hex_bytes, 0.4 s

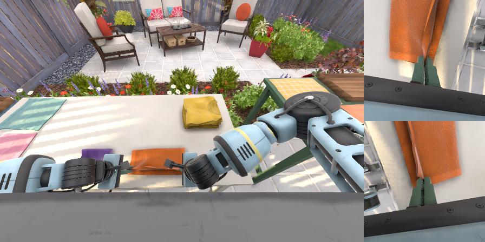R 4 545 174, -25 91 33, 0 -34 94, 3. L -226 543 167, 26 91 33, -1 34 -94, 5. Base. Head 0 52. Camera 1362, 0 78 62, 100 0 0

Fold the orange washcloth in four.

8017DE8077F87FE7FFF777FA7F6816800800800F5C800800800800800
